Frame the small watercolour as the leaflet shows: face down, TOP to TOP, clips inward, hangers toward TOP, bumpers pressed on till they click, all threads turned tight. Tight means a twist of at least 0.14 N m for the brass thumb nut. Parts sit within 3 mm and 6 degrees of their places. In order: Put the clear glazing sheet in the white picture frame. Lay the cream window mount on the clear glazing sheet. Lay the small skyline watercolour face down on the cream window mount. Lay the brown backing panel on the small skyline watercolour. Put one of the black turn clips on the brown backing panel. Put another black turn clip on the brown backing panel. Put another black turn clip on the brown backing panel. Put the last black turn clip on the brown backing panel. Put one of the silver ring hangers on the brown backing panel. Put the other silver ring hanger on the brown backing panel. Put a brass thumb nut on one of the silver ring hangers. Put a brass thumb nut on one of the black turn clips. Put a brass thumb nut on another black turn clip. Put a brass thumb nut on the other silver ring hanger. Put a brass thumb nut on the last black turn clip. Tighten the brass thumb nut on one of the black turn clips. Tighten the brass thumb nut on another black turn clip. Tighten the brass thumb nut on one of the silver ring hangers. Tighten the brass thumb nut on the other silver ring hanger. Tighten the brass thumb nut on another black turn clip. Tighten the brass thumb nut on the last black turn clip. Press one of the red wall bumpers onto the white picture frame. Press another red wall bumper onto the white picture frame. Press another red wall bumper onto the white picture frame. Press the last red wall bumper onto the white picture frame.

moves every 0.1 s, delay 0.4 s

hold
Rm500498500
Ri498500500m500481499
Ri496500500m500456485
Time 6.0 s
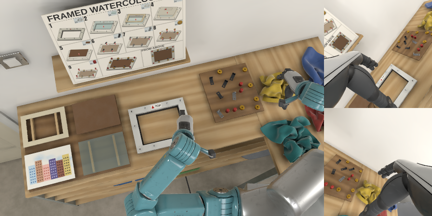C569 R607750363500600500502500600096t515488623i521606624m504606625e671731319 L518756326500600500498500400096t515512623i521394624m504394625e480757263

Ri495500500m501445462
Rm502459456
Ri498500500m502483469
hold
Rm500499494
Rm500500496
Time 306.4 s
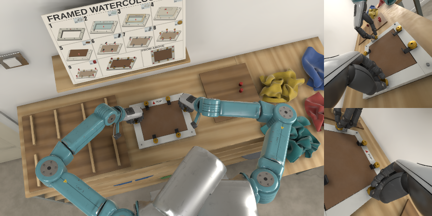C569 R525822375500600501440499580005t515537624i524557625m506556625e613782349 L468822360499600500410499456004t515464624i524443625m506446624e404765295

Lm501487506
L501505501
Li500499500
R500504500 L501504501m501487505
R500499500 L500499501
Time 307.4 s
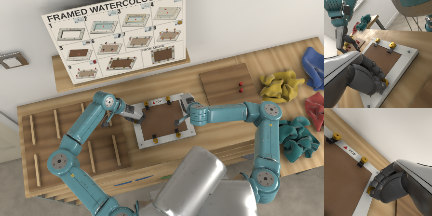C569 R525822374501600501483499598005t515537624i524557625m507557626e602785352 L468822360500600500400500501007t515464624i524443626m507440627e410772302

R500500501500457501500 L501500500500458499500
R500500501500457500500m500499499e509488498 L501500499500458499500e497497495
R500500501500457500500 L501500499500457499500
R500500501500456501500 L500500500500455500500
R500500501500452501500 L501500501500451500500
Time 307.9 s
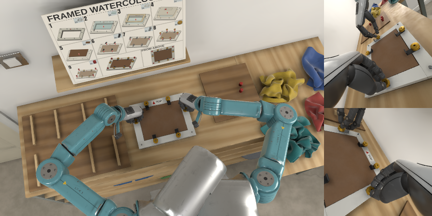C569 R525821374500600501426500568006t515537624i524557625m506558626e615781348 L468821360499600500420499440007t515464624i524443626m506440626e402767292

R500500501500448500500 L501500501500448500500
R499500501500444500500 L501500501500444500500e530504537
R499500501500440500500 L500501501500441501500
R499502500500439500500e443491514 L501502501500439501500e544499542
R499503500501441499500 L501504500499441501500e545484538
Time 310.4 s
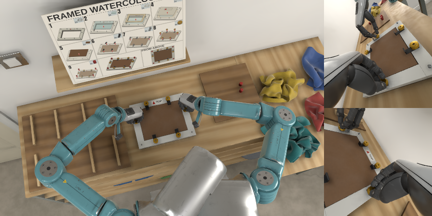C569 R525822375499600501436499577005t515537624i524557625m507557625e613786348 L468822360500600500413500452004t515463624i524443625m506446624e404764294

R501496500500461500500e532495491 L500496500500461501500
R501497500500452500500m500499499 L500497500500452500500m500505498
R500498500501454501500m500498498 L501499499500454499500m500508496
R500499501501456501500 L501500499500457499500m499508496
R500499501500458501500e514484498 L500500499500458499500e495485493
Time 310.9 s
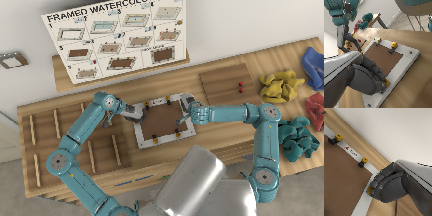C569 R525821375500600500473500596006t515537624i524557625m507559627e604789351 L468821360500600500400500492009t515463624i524443625m507435629e408771301

R500499501500459501500e507480502 L500500499500459499500
R500499501500459501500 L501500500500459500500m500501500
R500500501500456500500 L501500501500455500500
R500500501500451500500 L501500502500450500500
R500500501500446500500 L500500501500446500500e525504533
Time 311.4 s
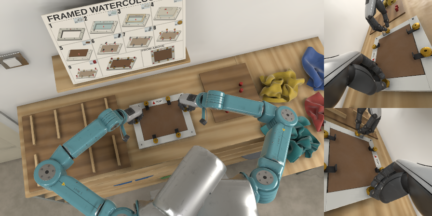C569 R525821374501600500411500546005t515537624i524557625m507557625e616784347 L468821360500600499438499422005t515463624i524443625m506442625e402765291

R499500501500442500500 L500500501500442500500
R499501501500440500500 L501501501500440501500e541504541
R499502500501439500500 L502503500499439501500e546491540
R499504500501450500500 L501505500499450501500e540486531
R500508500500473499500 L500507500500473502500e522494516
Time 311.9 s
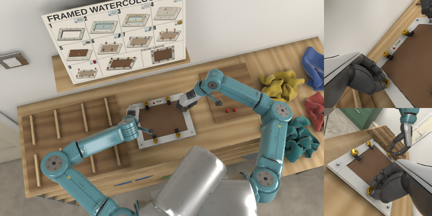C569 R526821375500600500407500464005t515537624i524557625m507557625e608782352 L469821360501600499518499402005t515463624i524444625m506443625e408765300

R500509500500503498500 L499508500500503501500e500499500
R501505500501533499500 L500506499499533500500i500499501e478496484
R501505501501553499500m500501501 L500506499498553500500i501498501e462493471
R502505501500561499500m500501502 L500506498498561500500m500498501e458495463
R502505500499561500500 L499506498499561500500i501496501e461497460
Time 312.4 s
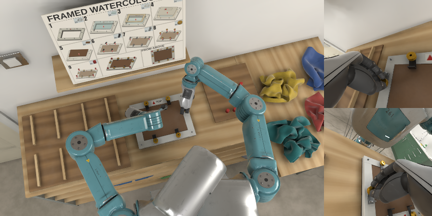C569 R525822375499600499469499405005t515537624i524557625m507557625e584779357 L469822361500600501587500451004t515463624i523444625m506444625e426763316

R502505500499558500500 L499506498499557500500m501498501e467498462
R502505500499554500500 L499506499499553500500e476498469
R502505500499547501500m500502502 L499506499499547500500i501496501m501498501e485497479
R502505499499541501500 L499506499499541500500i501496502
R501505499499538500500 L499506500499538500500m500498501
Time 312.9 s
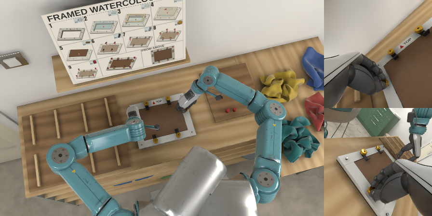C569 R525822375500600501408500461005t515537624i524557625m506556624e607782352 L469822360500600500521500402003t515463624i524445625m506444625e410760302

R501505499499537500500 L499506500499537500500
R501505499499537500500m500502502 L499506501499537500500
R501505499499536500500 L500506501499537499500i501495501e504526508
R500505499499540500500 L499506501500540500500e508540512
R500506499499549500500m500503502 L499506500500549500500e517539521
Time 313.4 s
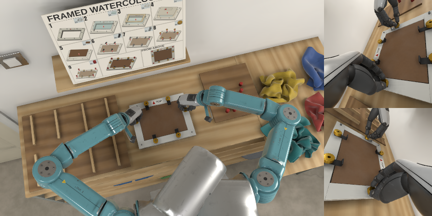C569 R525822375500600501409499541005t515537624i524557625m506556625e617781348 L468822360500600500443500418004t515463624i523444625m507443625e403757293

R500505499499547500500 L500506500499547500500m499498501
R500505499500528500500m500503503 L500506500499529499500i502496502m499499501
R501505499500510500500
R501505499m500504503
hold
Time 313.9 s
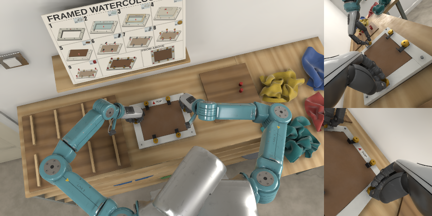C569 R525822375500600501459499591005t515537624i524557625m506556625e608785350 L468822360500600501403500477005t515463624i523443625m507442625e406770298

L500506500i502494501
R501502499m501505502 L500502500m501499500
R501496499 L500496500i501493501
R501494500499486500500 L499494500500486501500i499501500m501499501
R500496500500465500500m500501500e531489493 L499495500500464501500i499504499
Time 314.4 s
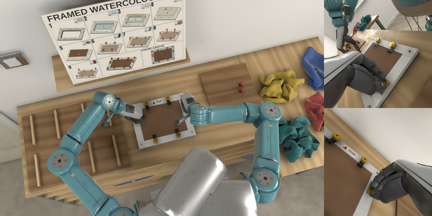C569 R525822375500600501483499599005t515537624i524557625m506556625e602787352 L468822360501600500400501501004t515463624i524444626m506442626e410772302

R501498499500453501500m500498498e538488489 L500499498500452500500i499504499m500501500
R501499500500453501500m500497498 L501500499501453499500
R500500501500456501500e523488493 L501500500501457499500
R500500501500457501500 L501500500500458499500i500501500
R500499501500457501500 L501500499499457499500e499501498
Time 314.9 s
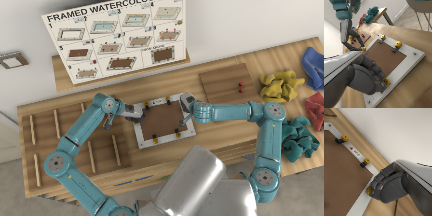C569 R525821375501600500461500592007t515537624i524557625m507560627e607784351 L468821360499600499402499478007t515463624i524441626m507441626e407770298

R500499501500457501500 L501500500500456500500
R500500501500454501500 L500500501500453500500
R500501501500450500500 L500500501500450500500
R499500501500446500500 L501500501500446500500e525504533
R499500501500442500500 L501500501500442501500
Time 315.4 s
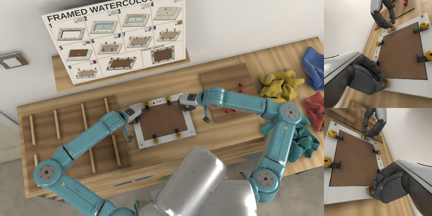C569 R526821375501600500406501534006t515537624i524557625m507557625e617779348 L468821360500600499448499414005t515463624i524443626m507442626e402766291

R499501500500439500500e446493515 L500501501500440501500e541504542
R499502500501439500500 L501503500499439501500e545491540
R499504500501450500500 L501505500499450501500e539481531
R500507500501473499500 L500507500500473502500e524484517
R501509500501503498500 L499508500500502501500e502486501
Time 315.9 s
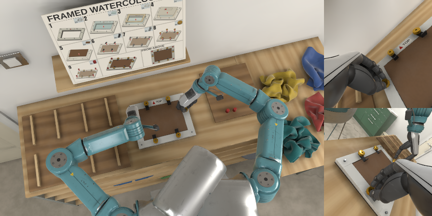C569 R525821375500600500416500446006t515537624i524557625m507557625e603780354 L469821360501600499538499408005t515463624i524443626m507442626e412769304

R501506500500533499500 L500506499499533500500e479485485
R501505501500553499500m499500501 L500506498499553500500e462493471
R502505501500561499500 L500505499499561500500t500501500m500497502
R502505501500561500500 L499505499499560500500
R502505500499556500500m500501502 L499504499499557500500m500494503
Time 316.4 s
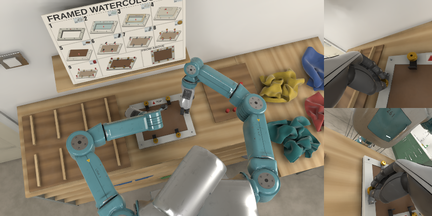C569 R525822375499600500464500407005t515537624i524557625m507557624e585777357 L469822361500600501585500448004t515463624i524443626m507444624e426762316

R502505500499552501500 L499504499500553500500e476496469
R501505500499546501500t499500500m500502502 L499504500500546499500m500493504
R502505499499541500500e512511491 L499504500499541499500m501492504
R501505500499538500500e503522492 L499504501499538500500i499501499m501492504
R502505500499538500500m501502502e498520495 L499505501500537500500m501491504
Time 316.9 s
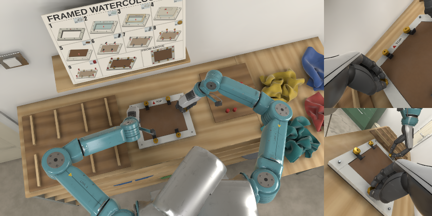C569 R525823375500600501402500479005t515537624i524557625m506556624e611780351 L469823360500600500502500400003t516463624i524443626m506446623e407760299

R502505500499537500500 L499504501500536499500e501513503
R501505500499537500500 L499504502500536499500m501490505e502527505
R501506500499540500500t501500500 L500504502500540499500i500501500e507538511
R501506500499548499500 L500504502500548500500m501489505e517537522
R502505500499549499500m499500501 L500503502500549499500m501489505e522526526
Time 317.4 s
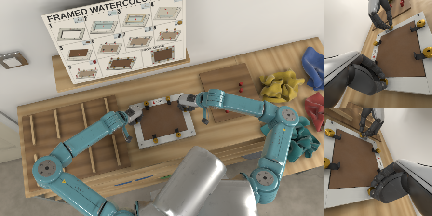C569 R525822375499600501414499551005t515537624i524557625m506558625e616785347 L468823360499600500434499425004t515463624i524443625m506446624e403757293

R502500499500531500500 L501499501500531499500m501489505
R502497499500505500500m499500501 L501495501500505500500m501488505
R501496499500475500500e521498494 L501495500500475501500
R501496500500456500500e534495489 L500497500500456500500m500498501
R501497500500452500500m500499499 L500498499500452499500m499507497
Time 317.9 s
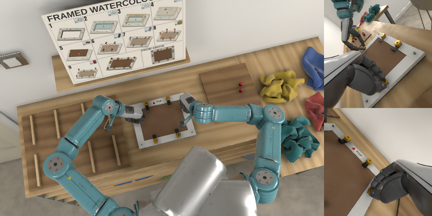C569 R525822375500600501473499596006t515537624i524557625m507558626e604790350 L468823360500600500400500492005t515464624i524442625m506445624e409771300

R501498501500456501500 L500498500500456499500m499509496
R500500501500458501500e518486497 L501500500500459499500e492486489
R500499501500459501500e511482501 L501501499500459500500
R500499501500459501500e504484503 L501500499500458500500
R500499501500457501500 L501500500500457500500
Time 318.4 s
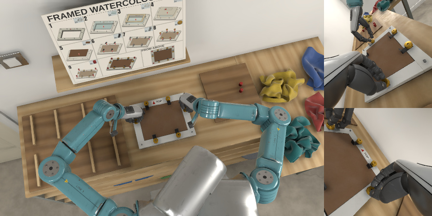C569 R525821374501600500437500577006t515537624i524557625m506558626e612788348 L468821360499600500412499452009t515464624i524443625m507436628e404768294

R500500501500453500500 L500500501500453500500i500499500
R500501501500449500500 L501500501501448500500
R499500501500445500500 L501500501501444500500e529504536
R499500501500441500500 L501500501500441500500
R499501500501439500500 L500501501499439500500e543500541
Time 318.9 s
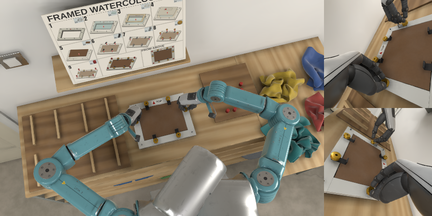C569 R526821375500600500401500512005t515537624i524557625m506557626e616781348 L468821360500600499469499405006t515464624i524443625m506443625e403764293

R499503500501440500500 L501504500499440501500e546488538
R499506500500459499500 L501506500500459502500e534489525
R500509500500484499500 L500509500e515498510
R500509500501516499500 L499509499499516500500e492498494
R501507500501543499500 L500507499499543500500e471494479
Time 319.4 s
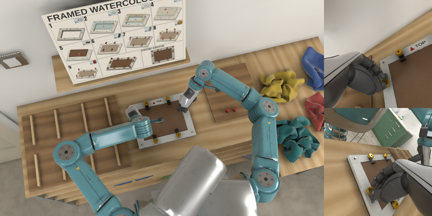C569 R525821375499600500437500422005t515537624i524557625m506557626e594781355 L469821360502600500565499424006t515464624i524443625m506443625e418766310

R502506501500558499500 L500506499499558500500e461494468
R502506502499562499500 L500505499498561500500m501497503e459496462
R502506502499560499500m500501501 L499505499499559500500i500501500m501496503e463497460
R502506501500556500500 L499505499499557499500t498500501m501495504e471498464
R502506501500551500500m500501502 L499505499499552499500m501493504e479497472
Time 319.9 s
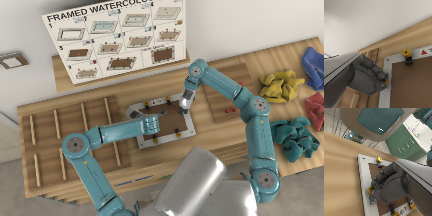C569 R525823375499600501444500417005t515537624i524557625m506556624e592781355 L469823360500600501570501429004t516463624i524442625m506445623e421761313

R502506500499544501500 L499506500499544499500t498501500i500502500m501492504e488496483
R502506501499540500500t500502500i500499500m500500501 L499506500500539500500t498501500m501491504
R503507502499538500500t500499500i500500501 L499506501500538500500m501490505
R503507502499538500500t500499500m500498500 L498505502500537499500t499501500i500503499m501489505
R503507502499537499500t500499500 L499505503499536499500m501488506e502518505
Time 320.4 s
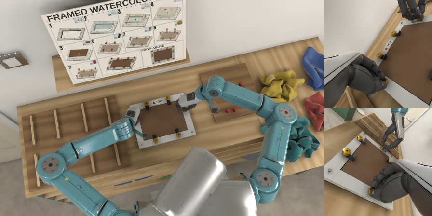C569 R525823374500600501400500505006t515537624i524557625m506558624e615782349 L468823360500600500476500403003t516463625i524442626m506447624e404758295

R501505500500537499500i500500499m499495499 L500505502500537500500m501487506e505531509
R501506499500544500500t499498501 L500505501500544500500e512541516
R501506499499552500500t500498501m499495498 L500506501499551500500i499502500m501486506e521535525
R500505499499541500500 L500506501499541499500t501499500e520519523
R499505499500520500500t502496501m500495498 L501506500499520499500m500486506
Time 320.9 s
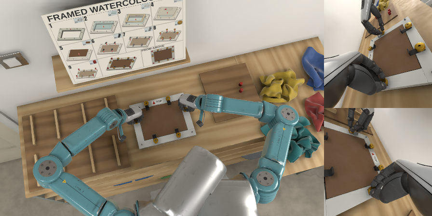C569 R525823375499600500426499567005t515538624i524557626m507560626e615783348 L468823360500600500420500439004t514464625i524443625m506447624e403760294

Rt503496502 Lm501485506
R500505498t504496502m500495498 L501506500m501484506
Rt505495502i500502501
R500500498 L500501500i499502499m501483506
R500494498500499500500t505494501i500502501 L500494500
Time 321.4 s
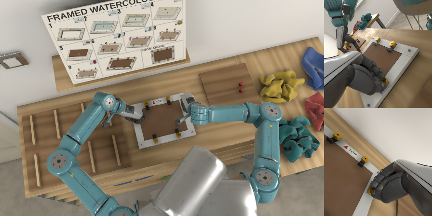C569 R525823375500600500482500598004t512538624i524556625m506558626e602787352 L468823360500600500400500500004t514464625i524443626m506446624e410772302

R499492499500487500500t504488501i500508501m500501498 L505493501500499500500m501485505
R499494499500470501500t500490499i500509500m500505497 L511495501500495499500i501500500m500498501
R500499500500456501500t498495499i500506499m500509500 L516498502500492499500i501498500m500510496
R500501500500450501500t498500499m500507501 L518500503500489500500m499512496
R500500501500449501500 L522500503500487500500m500509497
